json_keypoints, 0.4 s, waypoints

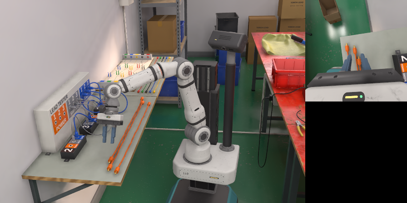R 490 -323 131, 43 1 -90, 7 -100 2, 27. Base. Camera 1663 315 897, -86 -31 -41, -31 95 -5
{"arm": {"points": [437.6, -324.4, 238.7, 488.1, -299.1, 130.2, 491.4, -346.4, 131.0]}, "base": [0.0, 0.0, 0.000]}

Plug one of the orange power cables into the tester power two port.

{"arm": {"points": [454.0, -323.1, 170.9, 501.1, -293.0, 62.1, 507.7, -340.0, 62.3]}, "base": [-0.1, 0.0, 0.000]}
